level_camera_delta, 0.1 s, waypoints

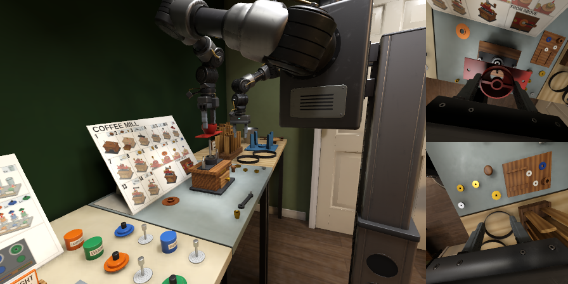R 154 194 1136, 0 100 0, -89 0 46, 54. L -20 92 855, 0 100 0, 43 0 90, 67. Base. Camera 1227, -1 19 98, 100 4 0

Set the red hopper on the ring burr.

R500500500500500500500 L499515502499501500491 B500500499
